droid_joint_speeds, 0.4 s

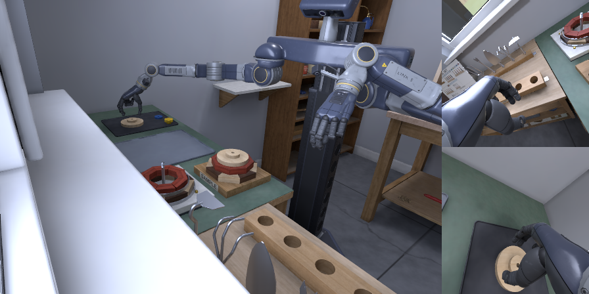R joints 88 83 -83 44 85 -53 -8, 400 -764 80, 0 1 -100, 78 -62 0, 60, tips 15 9 124, 23 84 125, 7 84 125, -10 40 66, -21 39 60. L joints 59 94 -59 123 77 -97 61, 412 191 235, 0 0 -100, -100 0 0, 30, tips 15 -24 124, 24 -69 125, 7 -70 125, -10 -40 66, -22 -39 59. Torso joints 480. Base. Camera 1125 443 533, -69 -59 -42, -66 75 4

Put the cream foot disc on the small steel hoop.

[-0.15, -0.03, 0.03, -0.58, 0.23, 0.07, -0.40, 0.38, 0.000, 0.000, 0.000, 0.000, 0.000, 0.000, 0.000, 0.000, 0.000, 0.000, 0.000, 0.000, 0.000, 0.000, 0.000, 0.00, 0.00, 0.00, 0.00, 0.00, 0.00, 0.00, 0.68, 0.000, 0.000, 0.000, 0.000, 0.000, 0.000, 0.000, 0.000, 0.000, 0.000, 0.000, 0.000, 0.000, 0.000, 0.000, 0.000, 0.000, 0.000, 0.000]
